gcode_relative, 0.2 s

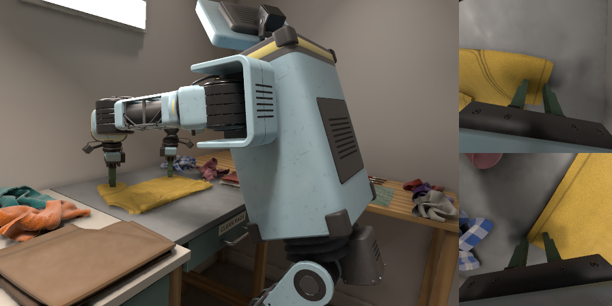R 595 -117 838, -1 0 -100, -74 67 1, 30. L 639 137 840, 0 0 -100, 88 -47 0, 30. Base. Camera -320 769 1192, 55 -81 -19, -82 -58 7

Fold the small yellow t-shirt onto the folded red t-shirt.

T1 G91 G1 X0.0 Y0.3 Z-1.0
